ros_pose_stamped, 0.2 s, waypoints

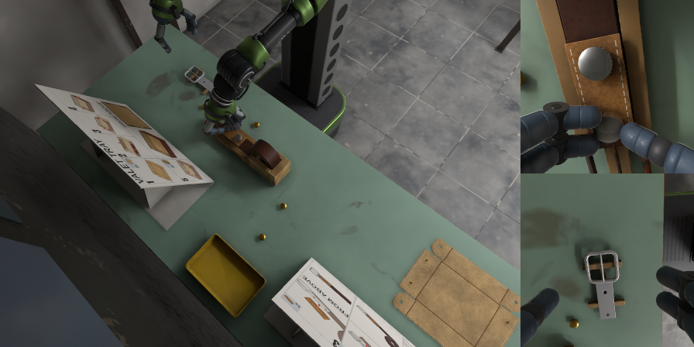R 416 -103 150, -2 0 -100, -100 -3 2, 80, tips 0 -49 146, 12 48 147, -12 48 147. L 504 174 36, -2 0 -100, 97 -24 -2, 14, tips 0 18 129, 12 -13 130, -12 -13 130. Base. Camera 766 637 903, -24 -31 -92, -69 72 -6
right_pose: {position: {x: 0.4162, y: -0.1026, z: 0.1501}, orientation: {x: 0.716, y: -0.698, z: -0.008, w: 0.006}}
right_gripper: {position: 0.0798}
right_thumb: {thumb_x: 0.0000, thumb_y: -0.0488, thumb_z: 0.1458}
right_index: {index_x: 0.0115, index_y: 0.0481, index_z: 0.1470}
right_middle: {middle_x: -0.0115, middle_y: 0.0481, middle_z: 0.1470}
left_pose: {position: {x: 0.5041, y: 0.1739, z: 0.0357}, orientation: {x: -0.788, y: -0.616, z: 0.011, w: 0.007}}
left_gripper: {position: 0.0136}
left_thumb: {thumb_x: 0.0000, thumb_y: 0.0180, thumb_z: 0.1288}
left_index: {index_x: 0.0115, index_y: -0.0128, index_z: 0.1302}
left_middle: {middle_x: -0.0115, middle_y: -0.0126, middle_z: 0.1302}
base: {forward: 0.0000, left: 0.0000, turn_left: 0.000}

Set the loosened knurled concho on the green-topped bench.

right_pose: {position: {x: 0.4161, y: -0.1024, z: 0.1502}, orientation: {x: 0.716, y: -0.698, z: -0.008, w: 0.006}}
right_gripper: {position: 0.0803}
right_thumb: {thumb_x: 0.0000, thumb_y: -0.0493, thumb_z: 0.1459}
right_index: {index_x: 0.0115, index_y: 0.0484, index_z: 0.1470}
right_middle: {middle_x: -0.0115, middle_y: 0.0484, middle_z: 0.1470}
left_pose: {position: {x: 0.5051, y: 0.1741, z: 0.0429}, orientation: {x: -0.776, y: -0.630, z: 0.005, w: 0.007}}
left_gripper: {position: 0.0000}
left_thumb: {thumb_x: 0.0000, thumb_y: 0.0164, thumb_z: 0.1282}
left_index: {index_x: 0.0115, index_y: -0.0103, index_z: 0.1288}
left_middle: {middle_x: -0.0115, middle_y: -0.0105, middle_z: 0.1289}
base: {forward: 0.0000, left: 0.0002, turn_left: 0.000}
